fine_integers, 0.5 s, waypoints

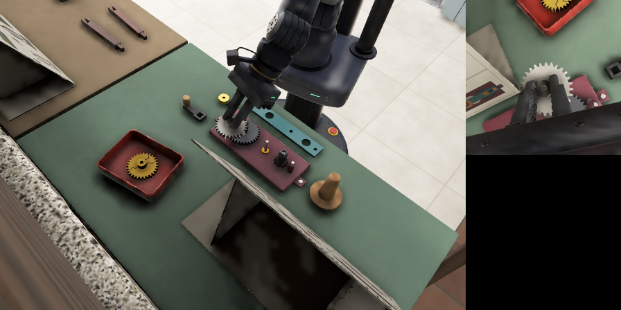R 538 -19 120, 49 -24 -84, -45 -90 0, 19. Base. Camera 1043 220 761, -53 -24 -81, -48 87 6
53791,-1890,11975,28171,-6623,8371,1905,0,0,0

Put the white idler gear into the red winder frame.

50336,6258,9747,28835,-4997,8581,15,-8,4,1
